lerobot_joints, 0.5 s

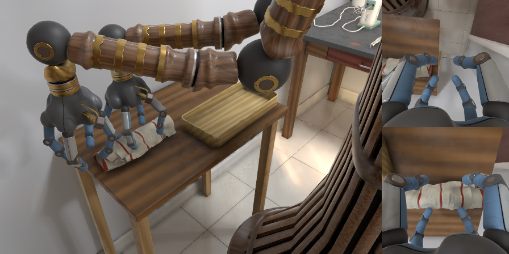R joints -58 27 42 66 -12 -93 0, 576 114 83, -13 6 -99, 93 35 -10, 111, tips 0 -66 178, 66 0 178, 0 64 179, -67 0 179. L joints -46 17 66 98 -16 -105 -89, 592 318 165, 0 0 -100, -42 91 0, 60, tips 0 40 179, 39 0 179, 0 -40 179, -40 0 179. Torso joints 627. Base. Camera 124 756 679, 31 -73 -61, -93 -37 -4
{"right_j1.pos": -57.8, "right_j2.pos": 27.4, "right_j3.pos": 41.5, "right_j4.pos": 66.4, "right_j5.pos": -12.2, "right_j6.pos": -93.2, "right_j7.pos": 0.2, "right_grip.pos": 57, "right_thumb_x.pos": 0.0, "right_thumb_y.pos": -66.0, "right_thumb_z.pos": 178.4, "right_index_x.pos": 66.5, "right_index_y.pos": -0.4, "right_index_z.pos": 178.5, "right_middle_x.pos": -0.3, "right_middle_y.pos": 64.4, "right_middle_z.pos": 178.7, "right_ring_x.pos": -66.6, "right_ring_y.pos": -0.2, "right_ring_z.pos": 178.5, "left_j1.pos": -45.6, "left_j2.pos": 17.2, "left_j3.pos": 66.3, "left_j4.pos": 98.4, "left_j5.pos": -16.1, "left_j6.pos": -104.9, "left_j7.pos": -89.1, "left_grip.pos": 31, "left_thumb_x.pos": 0.0, "left_thumb_y.pos": 39.7, "left_thumb_z.pos": 178.8, "left_index_x.pos": 39.3, "left_index_y.pos": -0.4, "left_index_z.pos": 179.2, "left_middle_x.pos": 0.1, "left_middle_y.pos": -39.8, "left_middle_z.pos": 178.8, "left_ring_x.pos": -39.7, "left_ring_y.pos": -0.3, "left_ring_z.pos": 179.0, "t1.pos": 626.5, "forward.pos": 0.0, "left.pos": 0.0, "turn_left.pos": 0.0}

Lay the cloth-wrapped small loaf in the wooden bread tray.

{"right_j1.pos": -43.7, "right_j2.pos": 37.0, "right_j3.pos": 42.2, "right_j4.pos": 49.1, "right_j5.pos": -12.8, "right_j6.pos": -95.0, "right_j7.pos": -7.6, "right_grip.pos": 57, "right_thumb_x.pos": 0.0, "right_thumb_y.pos": -66.2, "right_thumb_z.pos": 178.7, "right_index_x.pos": 65.5, "right_index_y.pos": -0.4, "right_index_z.pos": 178.5, "right_middle_x.pos": -0.3, "right_middle_y.pos": 65.7, "right_middle_z.pos": 178.6, "right_ring_x.pos": -65.6, "right_ring_y.pos": -0.2, "right_ring_z.pos": 178.5, "left_j1.pos": -45.7, "left_j2.pos": 17.1, "left_j3.pos": 66.4, "left_j4.pos": 98.5, "left_j5.pos": -16.0, "left_j6.pos": -104.9, "left_j7.pos": -89.1, "left_grip.pos": 31, "left_thumb_x.pos": 0.0, "left_thumb_y.pos": 39.2, "left_thumb_z.pos": 179.1, "left_index_x.pos": 39.0, "left_index_y.pos": -0.3, "left_index_z.pos": 179.5, "left_middle_x.pos": 0.2, "left_middle_y.pos": -40.0, "left_middle_z.pos": 178.7, "left_ring_x.pos": -39.9, "left_ring_y.pos": -0.4, "left_ring_z.pos": 178.9, "t1.pos": 626.6, "forward.pos": 0.2, "left.pos": 0.0, "turn_left.pos": 0.0}
